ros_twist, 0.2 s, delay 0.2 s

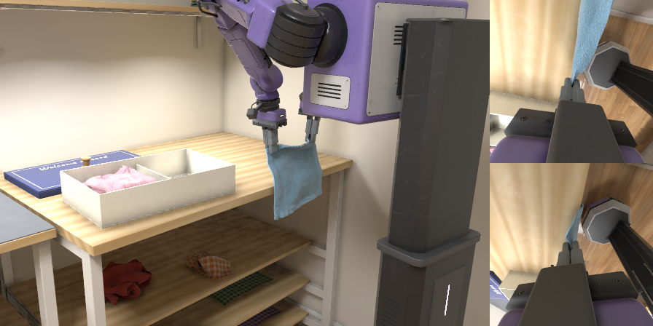R 466 -197 116, -3 17 -98, -87 -49 -6, 6. L 435 -6 115, 1 -14 -99, -99 -16 1, 5. Base. Camera -631 872 455, 78 -57 -27, -59 -81 1

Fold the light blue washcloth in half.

right_twist: {linear: {x: 0.108, y: 0.016, z: -0.057}, angular: {x: 0.00, y: 0.00, z: 0.00}}
right_gripper: {position: 0.005}
left_twist: {linear: {x: 0.099, y: 0.016, z: -0.058}, angular: {x: 0.00, y: 0.00, z: 0.00}}
left_gripper: {position: 0.000}
cmd_vel: {linear: {x: 0.000, y: 0.000}, angular: {z: 0.00}}
